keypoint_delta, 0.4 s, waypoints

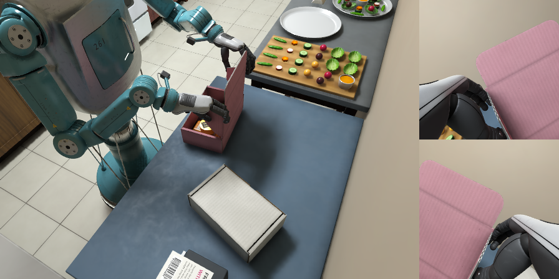R -12 618 574, 50 86 15, 83 -42 -35, 45, tips 14 17 124, 21 77 125, 4 78 125. L 71 618 781, 25 86 -45, -85 42 32, 46, tips 15 -16 125, 21 -77 125, 4 -78 126. Base. Camera 790, -4 78 62, 100 5 0

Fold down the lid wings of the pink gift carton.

R515504483472490546487505543t502499500i500500500m499500500 L522504502453489483459505479t501500499i500500501m500500500 B500500500
